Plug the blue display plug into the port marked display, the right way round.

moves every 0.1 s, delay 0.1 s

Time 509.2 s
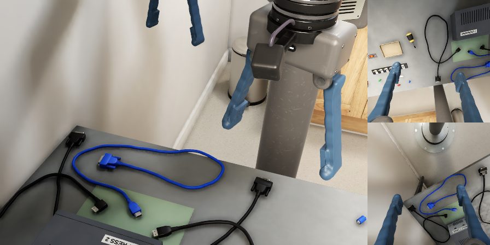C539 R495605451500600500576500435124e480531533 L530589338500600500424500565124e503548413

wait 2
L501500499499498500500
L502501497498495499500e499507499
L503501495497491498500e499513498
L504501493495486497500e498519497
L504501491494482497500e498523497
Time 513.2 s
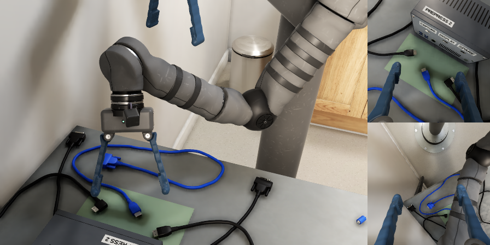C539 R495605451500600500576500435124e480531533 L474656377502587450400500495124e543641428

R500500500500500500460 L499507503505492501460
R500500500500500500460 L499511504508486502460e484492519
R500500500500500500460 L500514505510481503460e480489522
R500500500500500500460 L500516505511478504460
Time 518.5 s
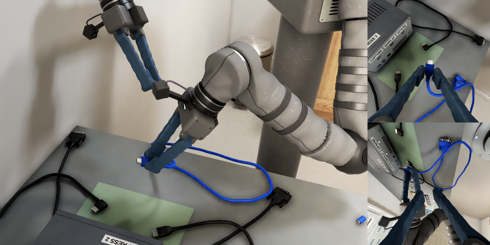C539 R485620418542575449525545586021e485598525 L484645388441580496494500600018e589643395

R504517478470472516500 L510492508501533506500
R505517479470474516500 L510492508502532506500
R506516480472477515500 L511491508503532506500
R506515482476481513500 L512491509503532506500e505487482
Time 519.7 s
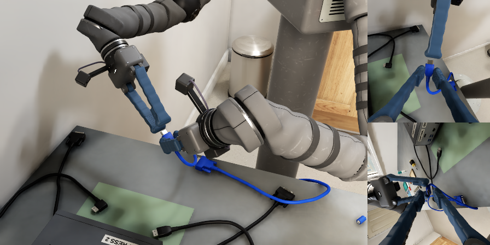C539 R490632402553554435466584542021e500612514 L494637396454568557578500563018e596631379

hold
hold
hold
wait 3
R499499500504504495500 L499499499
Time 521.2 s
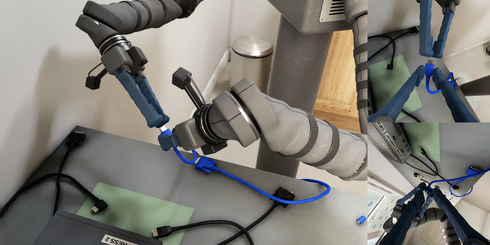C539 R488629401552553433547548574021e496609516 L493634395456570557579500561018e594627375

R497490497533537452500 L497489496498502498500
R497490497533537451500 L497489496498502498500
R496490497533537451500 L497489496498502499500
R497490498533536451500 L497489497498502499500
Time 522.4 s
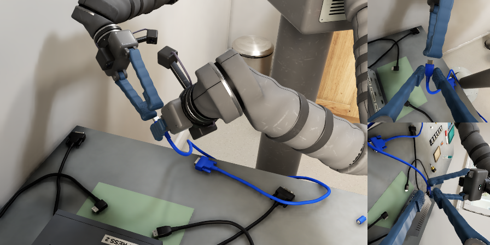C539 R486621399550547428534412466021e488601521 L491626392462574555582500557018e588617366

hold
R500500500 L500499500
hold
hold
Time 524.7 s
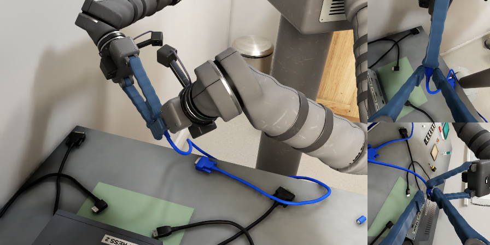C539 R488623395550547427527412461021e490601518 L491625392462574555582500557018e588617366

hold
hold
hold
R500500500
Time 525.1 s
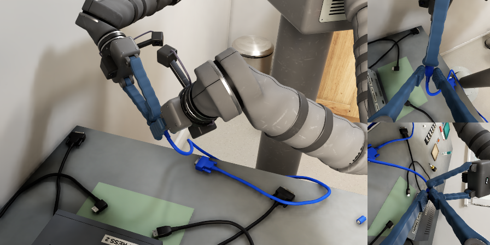C539 R488623395550547428527412461005e490601518 L491625392462574555582500557018e588617366

L500500500500500500524
hold
hold
hold
hold
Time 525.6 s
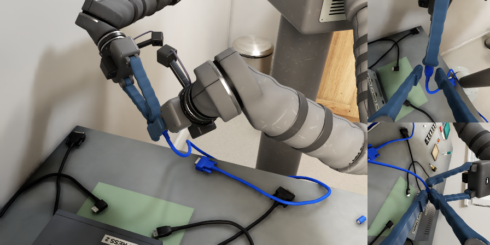C539 R488623395550548428528412461004e490601518 L491625392462574555583500556041e588617366

hold
R500500500499500501500
R500500500495496506500
R500500500489491514500
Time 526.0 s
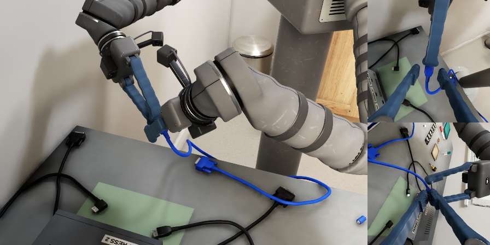C539 R488623395550548428528412462003e490601518 L491625392462574555582500557042e588617366

R500500500482483525500
R500500500476477535500
R500500500470472544500 L500500500501500500500
R501499499466469548500 L500500500503499502500
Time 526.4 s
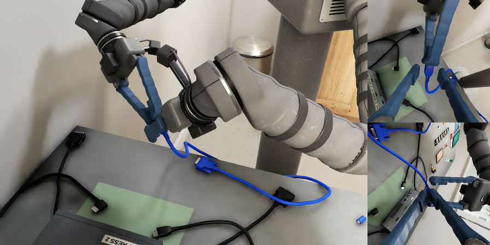C539 R488623395550547428564424495003e492603517 L491625392462574555582500557042e588617366

R500500499464467551500 L500500500505499503500
R500500500464466552500 L500501500506500504500
R500500500464466553500 L499501501507500505500e502515513
R500501500464466553500 L499502501508500506500e501518515
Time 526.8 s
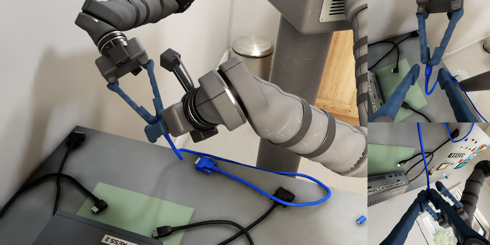C539 R488623395551547428586480547003e495606514 L490625392459569559582500557042e589621369

R500500500463466553500 L499502502509500506500
R500500500463466553500 L499501501509500506500
R500500500463466553500 L499501501508500506500
R500500499464466552500 L499501501508500505500
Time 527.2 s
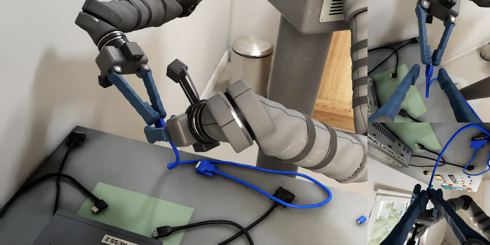C539 R488623395550547428559543569003e497608513 L490626392455561565582500557042e589625373

R500500500466468550500 L499501501506500505500
R500500499468470546500e499500501 L500501500505500503500
R500500500473476538500e497499504 L500501500503500502500
R499500500479481529500
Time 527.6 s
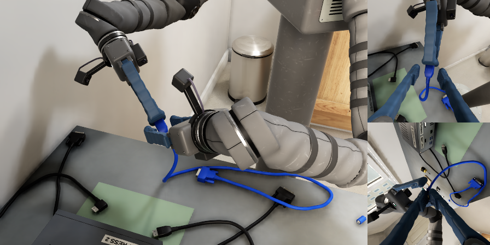C539 R488623395550548428498584554003e499609511 L490626392452554569582500557042e590629376

R500500500487488518500
hold
hold
hold
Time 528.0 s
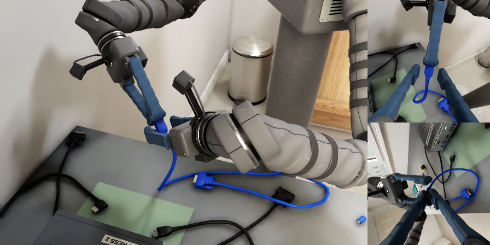C539 R488623395550547428473588539003e498609512 L490626392452553570582500557042e590629377

hold
hold
hold
hold
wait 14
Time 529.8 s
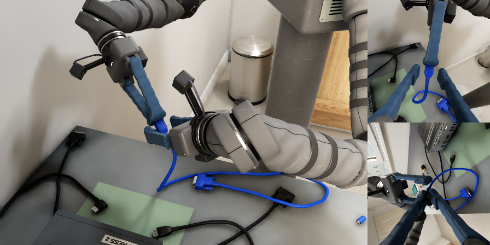C539 R488623395550547428473588539003e498609512 L490626392452553570582500557042e590629377

hold
hold
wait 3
L499500501501502502500
L499500501503503504500
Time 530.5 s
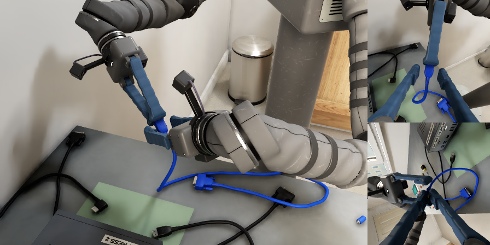C539 R488623395550547428473588539003e498609512 L490626392452553570582500557042e590629377

L498500502504505505500
L498500501504505505500
hold
hold
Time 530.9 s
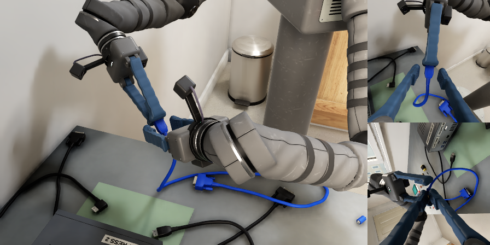C539 R488623395550547428473588539003e498609512 L489626393453547574585502552042e589630378

hold
L500500501500500501460
L500500500500500501460
L500500500500500501460
L500500500500500500500
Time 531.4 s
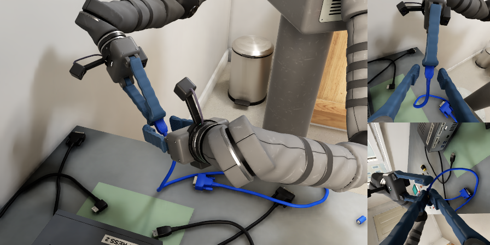C539 R488623395550547428473588539003e498609512 L489626393453546575585503552042e588630378

hold
hold
L500500500500500500476
hold
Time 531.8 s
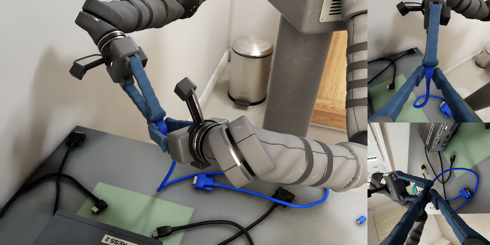C539 R488623395550547428473588539003e498609512 L489626393453546575585503552019e588630378

R500500500500500500524
hold
hold
hold
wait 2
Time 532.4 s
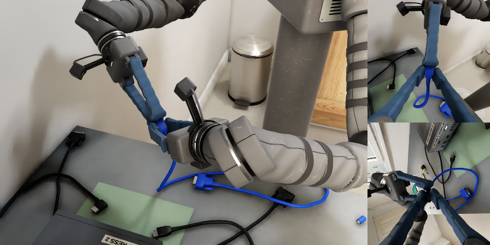C539 R488623395550548428473588539030e498609512 L489626393453546575585503552018e588630378

R500500502
R498496509 L499505497499498500500
R497492518 L497510495499495499500
R497489527 L494513494498489498500e503514516
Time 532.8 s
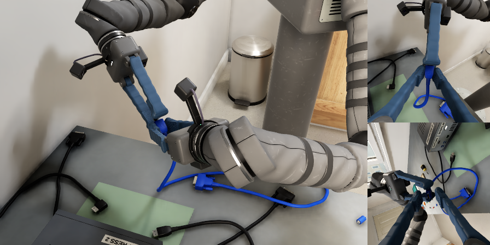C539 R488622396550547428473588539030e498610514 L489627393452546574585503553018e589631379

R499489534 L492514494496483497500e505518522
R501489538 L490513494495479496500e506521527
R503490539 L489513494495477496500
R505491540 L489512494496476496500
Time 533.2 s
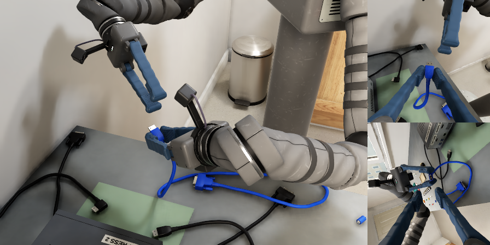C539 R487619406550548427473588539030e495613522 L487631391443550565576503565018e590636385

R506491540 L490512494496475495500
R507492540 L491511494496475495500e503517529
R507492539 L492511493497476495500e501517530
R507492537 L492511493497476495500e498515529
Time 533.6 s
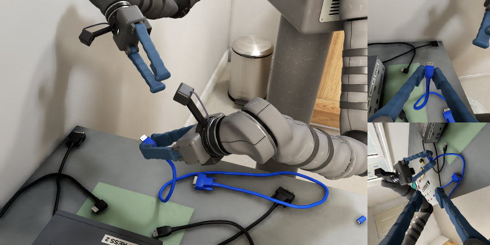C539 R489616421549548427473588539030e493618537 L483636389429557542552502585018e592643396

R507493535 L492511493498476495500e497513528
R506495529 L492511493498475494500e495512527
R505496523 L493511493498475494500e492511526
L493510493499475494500e489510526
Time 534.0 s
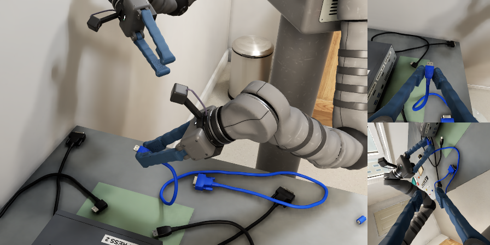C539 R491614431549548427473588539030e493620545 L481639387424561523530502595018e591647403

R502499507 L494510492499475494500e486509526
L494510492500476494500e483508526
L495510492500476494500
L495510492500476494500
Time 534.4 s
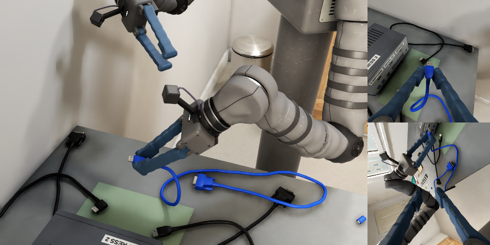C539 R492613435550547428473588539030e493621548 L478643384426567498499501600018e585650414

L495510492501475494500
L495510492501475494500
L496509492502475494500
L496510492502476494500
